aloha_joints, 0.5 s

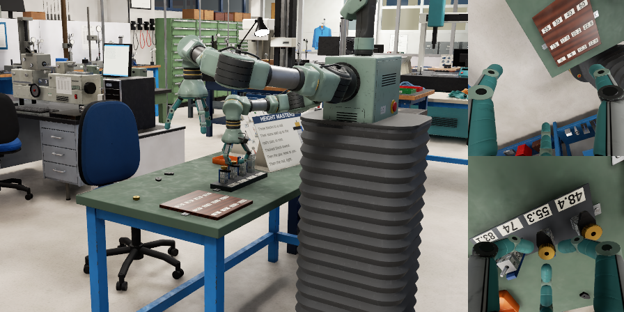R joints 70 10 -78 69 -147 109 165, 565 -33 73, 0 0 -100, 80 59 0, 41, tips 0 -29 132, 25 14 133, -24 15 132. L joints 113 71 -101 106 -122 122 -97, 424 420 303, 0 0 -100, 0 -100 0, 142, tips 0 82 147, 71 -41 147, -71 -41 147. Torso joints 431. Base. Camera -611 1779 582, 53 -82 -22, -84 -54 1
[1.973, 1.237, -1.761, 1.852, -2.127, 2.126, -1.687, 1.00, 0.000, 0.082, 0.147, 0.071, -0.041, 0.147, -0.071, -0.041, 0.147, 1.215, 0.174, -1.362, 1.198, -2.564, 1.909, 2.876, 0.29, 0.000, -0.029, 0.132, 0.025, 0.014, 0.133, -0.024, 0.015, 0.132, 0.431, 0.000, 0.000, 0.000]

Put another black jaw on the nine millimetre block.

[1.974, 1.237, -1.761, 1.852, -2.127, 2.126, -1.686, 1.00, 0.000, 0.082, 0.147, 0.071, -0.041, 0.147, -0.071, -0.041, 0.147, 1.251, 0.182, -1.377, 1.221, -2.537, 1.929, 2.805, 0.29, 0.000, -0.029, 0.132, 0.025, 0.014, 0.133, -0.024, 0.014, 0.132, 0.431, 0.000, 0.000, 0.000]
